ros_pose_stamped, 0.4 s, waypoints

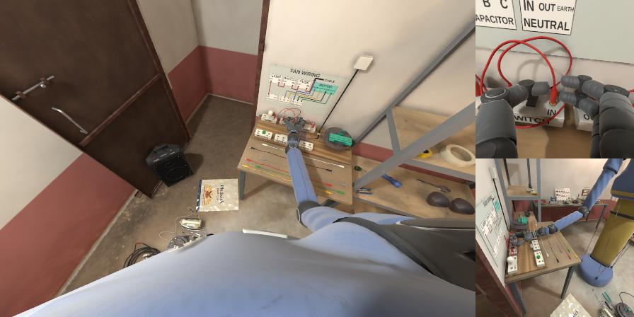R 1003 -523 861, 92 -35 -17, -35 -94 2, 16, tips 0 -20 158, 15 19 160, -15 19 160. Base. Camera 126 -12 1734, 53 -4 -85, -8 -100 0
pose: {position: {x: 1.0033, y: -0.5232, z: 0.8614}, orientation: {x: 0.754, y: -0.130, z: 0.633, w: 0.123}}
gripper: {position: 0.0164}
thumb: {thumb_x: 0.0000, thumb_y: -0.0200, thumb_z: 0.1584}
index: {index_x: 0.0152, index_y: 0.0187, index_z: 0.1599}
middle: {middle_x: -0.0152, middle_y: 0.0191, middle_z: 0.1597}
base: {forward: 0.0000, left: 0.0000, turn_left: 0.000}

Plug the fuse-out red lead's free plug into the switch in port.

pose: {position: {x: 1.0031, y: -0.5232, z: 0.8616}, orientation: {x: 0.754, y: -0.130, z: 0.633, w: 0.122}}
gripper: {position: 0.0039}
thumb: {thumb_x: 0.0000, thumb_y: -0.0140, thumb_z: 0.1585}
index: {index_x: 0.0152, index_y: 0.0109, index_z: 0.1599}
middle: {middle_x: -0.0152, middle_y: 0.0115, middle_z: 0.1597}
base: {forward: 0.0001, left: 0.0001, turn_left: 0.001}
